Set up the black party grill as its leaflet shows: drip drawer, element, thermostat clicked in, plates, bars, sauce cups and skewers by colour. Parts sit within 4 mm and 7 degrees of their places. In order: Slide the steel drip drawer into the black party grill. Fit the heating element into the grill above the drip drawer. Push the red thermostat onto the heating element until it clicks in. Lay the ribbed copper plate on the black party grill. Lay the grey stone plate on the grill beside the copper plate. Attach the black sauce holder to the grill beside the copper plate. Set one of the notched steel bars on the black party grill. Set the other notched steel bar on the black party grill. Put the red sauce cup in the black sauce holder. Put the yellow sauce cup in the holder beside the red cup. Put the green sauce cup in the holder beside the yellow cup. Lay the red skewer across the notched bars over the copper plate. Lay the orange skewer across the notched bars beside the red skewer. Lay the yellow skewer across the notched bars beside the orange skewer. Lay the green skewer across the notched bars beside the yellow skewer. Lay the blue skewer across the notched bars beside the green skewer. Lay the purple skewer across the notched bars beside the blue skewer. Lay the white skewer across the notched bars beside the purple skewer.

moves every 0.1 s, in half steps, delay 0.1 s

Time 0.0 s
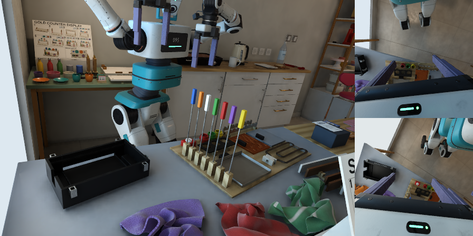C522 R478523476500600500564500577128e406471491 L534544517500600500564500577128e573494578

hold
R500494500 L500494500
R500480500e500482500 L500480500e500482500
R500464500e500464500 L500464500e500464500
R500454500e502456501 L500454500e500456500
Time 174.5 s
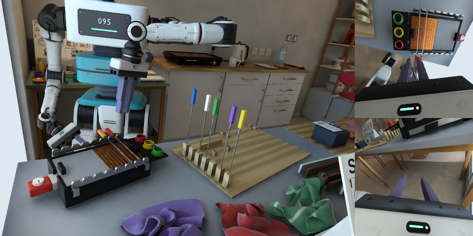C522 R425642454584539462447543427050e351581545 L464575436483598488444481419019e549506472

L571452509504478528500
L572452512503478527500
L574450516503480527500
L576450517503480527500
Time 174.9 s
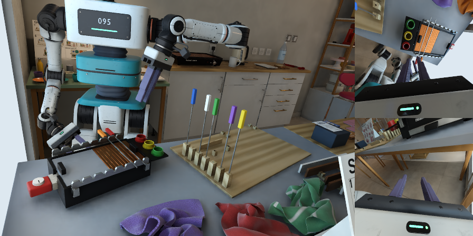C522 R425642454584539462447543427050e351581545 L480563439464592486464472411022e563509500

L578450521502480529500
L582452523502480529500
L584456524502480529500
L583460521503480530500e488520595
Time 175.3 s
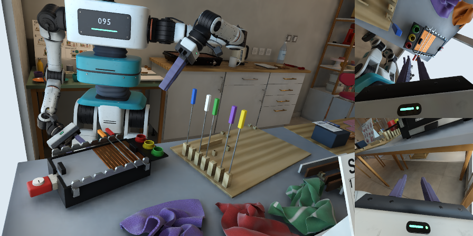C522 R425642454584539462447543427050e351581545 L496553443449584480482467407022e566511521

L582468514503482530500e489520573
L581476504501482531500e488516551
L581486492503482530500
L578494481503482530500
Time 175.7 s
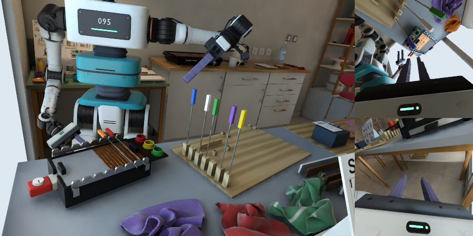C522 R425642454584539462447543427050e351581545 L516545446432568471507467406022e563515539

L575502468503482530500
L573508459503480530500
L571512451504480528500
L569514446504480528500
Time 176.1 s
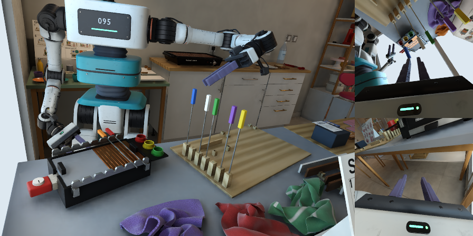C522 R425642454584539462446543427050e351581545 L531545440423553464525472407022e564515537

L568516440504480528500
L566518435504480528500
L564522431503480530500
L561524429504478528500
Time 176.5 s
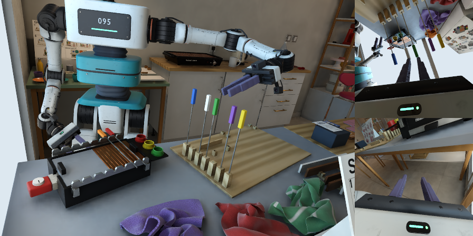C522 R425642454584539462446543427050e351581545 L546549427419537454543483411022e566513524

L554524425505480526500
L542522425504482525500
L521520438503486518500
L504516458503492511500
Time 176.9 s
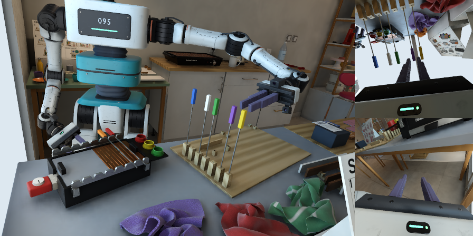C522 R425642454584539462446543427050e351581545 L559554409421520442559497419022e563517499

L497506477501496505500
L498502492
hold
hold
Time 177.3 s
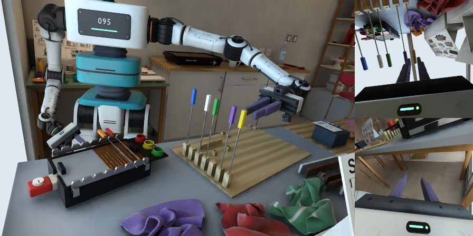C522 R425642454584539462447543427050e351581545 L559556405422517440561500420022e562519496

L490502489
L480502479502500501500
L475504476e497492489
L474506478
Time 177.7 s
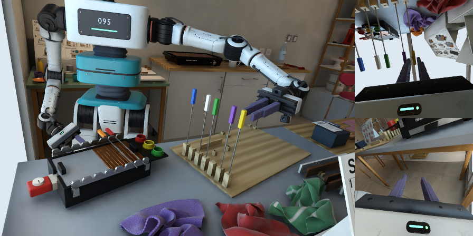C522 R425642454584539462447543427050e351581545 L556556402422517440561501420022e562519495

L476506481
L481504484
L489502491
hold
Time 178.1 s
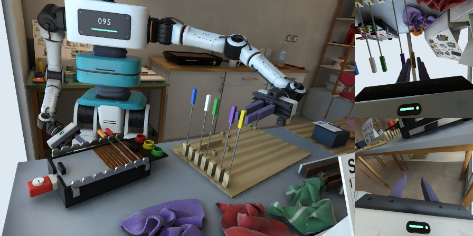C522 R425642454584539462447543427050e351582545 L551557398422517440561501420022e561518494

hold
L502500501500500500478
hold
hold
